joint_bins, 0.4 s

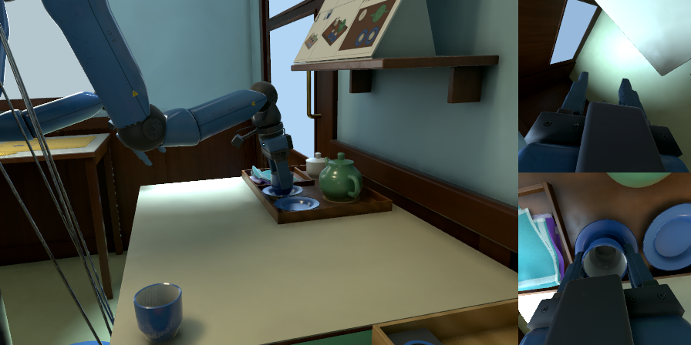R joints 1 14 89 -5 -93 26, 564 -241 807, 19 -9 -98, -45 -89 0, 60. L joints -11 -22 128 -6 -73 -79, 412 176 844, 55 0 -83, -83 0 -55, 50. Torso joints 666. Base. Camera -141 -984 1088, 63 74 -24, 76 -65 -3

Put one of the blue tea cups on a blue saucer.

128 128 128 128 128 128 207 128 128 128 128 128 128 136 128 128 128 128
